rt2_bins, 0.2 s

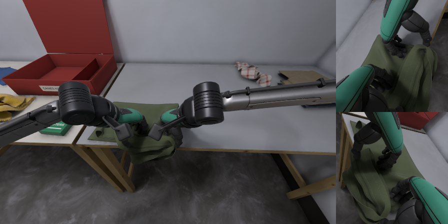R 461 -14 24, -9 -6 -99, 83 55 -11, 44, tips 15 17 125, 21 76 126, 4 76 125, -13 77 122, -27 79 109. L 462 109 24, -8 7 -99, -82 57 11, 44, tips 15 -17 124, 21 -76 125, 4 -76 125, -13 -77 122, -28 -79 110. Base. Head 0 27. Camera 226 0 382, 71 0 -71, 0 -100 0

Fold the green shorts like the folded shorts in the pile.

0 127 128 133 128 129 128 140 128 128 128 128 128 128 128 128 128 128 128 128 128 128 128 127 129 133 128 128 128 139 128 128 128 128 128 128 128 128 128 128 128 128 128 128 128 128 128 128 128 128
